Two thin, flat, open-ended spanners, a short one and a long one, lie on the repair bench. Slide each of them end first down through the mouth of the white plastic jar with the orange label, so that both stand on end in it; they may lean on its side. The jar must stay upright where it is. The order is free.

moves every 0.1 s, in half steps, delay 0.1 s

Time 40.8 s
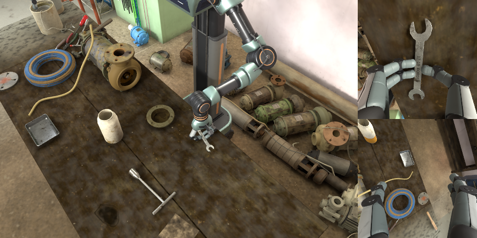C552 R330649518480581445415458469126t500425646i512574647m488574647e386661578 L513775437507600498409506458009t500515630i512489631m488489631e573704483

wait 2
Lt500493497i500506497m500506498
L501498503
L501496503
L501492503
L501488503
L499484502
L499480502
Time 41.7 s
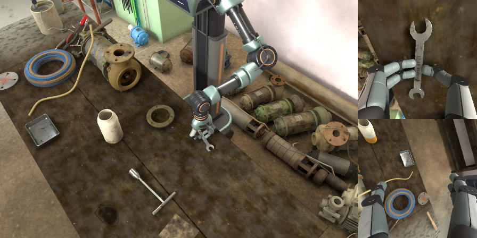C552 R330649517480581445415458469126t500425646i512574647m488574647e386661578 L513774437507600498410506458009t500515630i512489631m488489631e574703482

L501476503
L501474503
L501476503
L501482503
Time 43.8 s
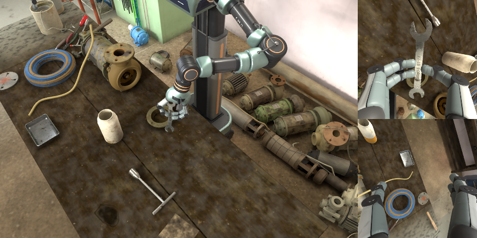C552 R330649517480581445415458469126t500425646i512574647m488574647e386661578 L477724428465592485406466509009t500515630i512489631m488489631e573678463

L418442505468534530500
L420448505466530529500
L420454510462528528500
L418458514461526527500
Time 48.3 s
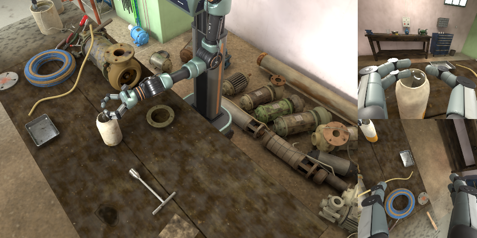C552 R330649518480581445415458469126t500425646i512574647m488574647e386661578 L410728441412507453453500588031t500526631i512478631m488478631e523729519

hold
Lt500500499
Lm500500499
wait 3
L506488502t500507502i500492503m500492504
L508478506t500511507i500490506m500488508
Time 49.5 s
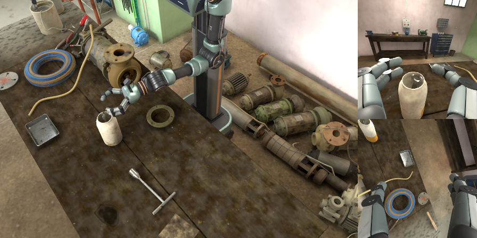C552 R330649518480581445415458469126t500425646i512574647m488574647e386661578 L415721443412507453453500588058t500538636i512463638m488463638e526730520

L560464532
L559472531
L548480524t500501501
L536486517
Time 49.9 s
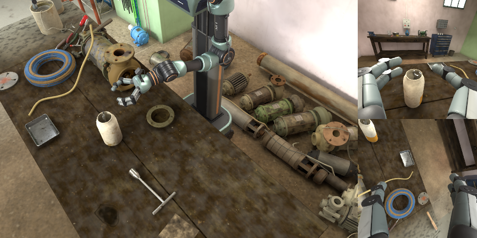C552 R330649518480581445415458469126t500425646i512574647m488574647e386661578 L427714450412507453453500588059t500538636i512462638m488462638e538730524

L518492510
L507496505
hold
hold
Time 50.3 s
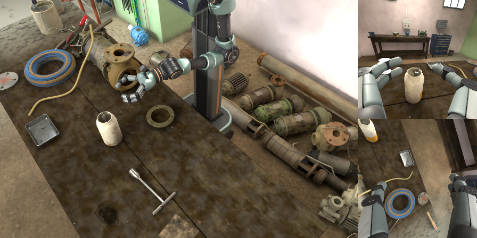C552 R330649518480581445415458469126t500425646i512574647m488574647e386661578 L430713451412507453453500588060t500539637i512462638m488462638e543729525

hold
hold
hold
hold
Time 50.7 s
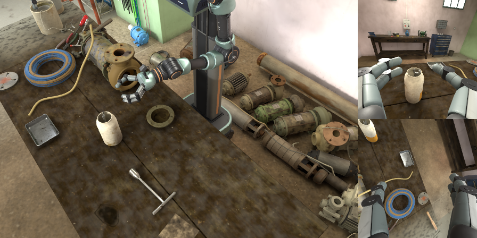C552 R330649518480581445415458469126t500425646i512574647m488574647e386661578 L430713451412507453453500588060t500539637i512462638m488462638e544729525

hold
hold
hold
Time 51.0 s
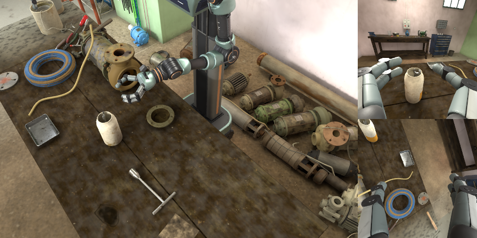C552 R330649518480581445415458469126t500425646i512574647m488574647e386661578 L430713451412507453453500588060t500539637i512462638m488462638e544729525

L502498501
done
